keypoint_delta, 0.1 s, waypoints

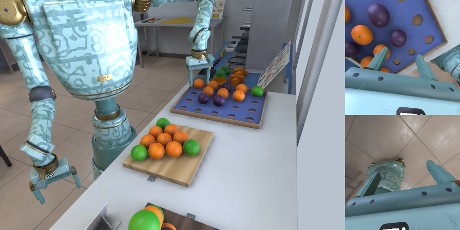R -437 618 516, 0 100 0, -87 0 -50, 110. L 98 419 948, -1 100 1, -98 0 -22, 68. Base. Camera 1385, -3 53 85, 100 6 0

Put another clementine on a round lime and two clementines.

R500500500 L524504521500501500500501501 B500500500
